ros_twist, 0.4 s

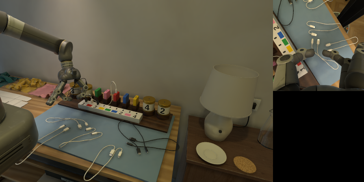R 551 151 169, -26 -34 -91, -83 55 3, 22, tips 0 -23 158, 30 123 159, 0 22 160, -30 125 157. Base. Camera -74 -423 627, 84 30 -45, 36 -93 4

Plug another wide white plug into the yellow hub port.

twist: {linear: {x: -0.022, y: -0.017, z: -0.192}, angular: {x: -0.16, y: 0.20, z: 0.10}}
gripper: {position: 0.022}
thumb: {thumb_x: 0.000, thumb_y: 0.000, thumb_z: 0.000}
index: {index_x: 0.000, index_y: 0.000, index_z: 0.000}
middle: {middle_x: 0.000, middle_y: 0.000, middle_z: 0.000}
ring: {ring_x: 0.000, ring_y: 0.000, ring_z: 0.000}
cmd_vel: {linear: {x: 0.000, y: 0.000}, angular: {z: 0.000}}
